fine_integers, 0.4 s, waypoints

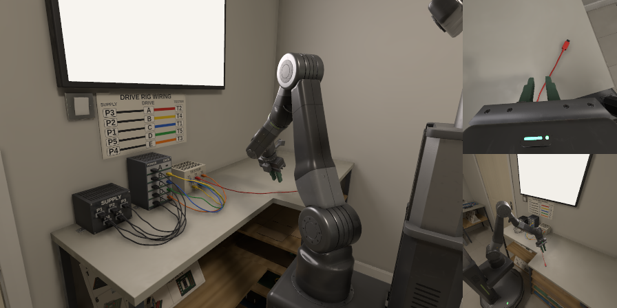R 389 -370 66, -10 -48 -87, -98 20 0, 23. Base. Camera -85 652 459, 56 -79 -25, -81 -59 2
38895,-37012,6616,17062,-20999,4516,2281,0,0,0

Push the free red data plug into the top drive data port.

31640,-43218,5593,11376,-24010,2936,2281,3,0,-1
